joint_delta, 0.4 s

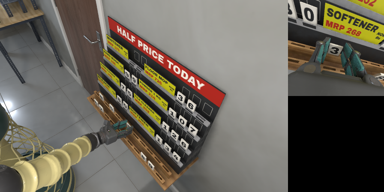R joints 102 10 41 107 -24 45 139, 744 199 86, 62 71 -35, 76 -66 1, 44. Torso joints 655. Base. Camera 939 -359 989, -11 66 -74, 99 17 -1

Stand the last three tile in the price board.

R495496502491498501499486 B500500500
